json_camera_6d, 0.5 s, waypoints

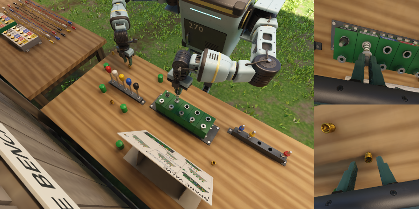R -202 -296 1186, 4 52 85, 80 49 -34, 40. L 108 -68 878, 3 52 85, 80 50 -34, 10. Base. Camera 904, -3 -52 -85
{"right": {"position": [-0.202, -0.296, 1.186], "rotation": [0.596, -0.698, 0.397, 0.802, 0.494, -0.336], "gripper": 0.040}, "left": {"position": [0.108, -0.068, 0.878], "rotation": [0.601, -0.691, 0.402, 0.798, 0.500, -0.335], "gripper": 0.010}, "base": [0.000, 0.000, 0.000]}

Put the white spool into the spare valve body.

{"right": {"position": [-0.202, -0.296, 1.186], "rotation": [0.596, -0.699, 0.396, 0.802, 0.495, -0.334], "gripper": 0.040}, "left": {"position": [0.109, -0.050, 0.908], "rotation": [0.602, -0.688, 0.406, 0.798, 0.504, -0.330], "gripper": 0.000}, "base": [0.000, 0.000, 0.000]}
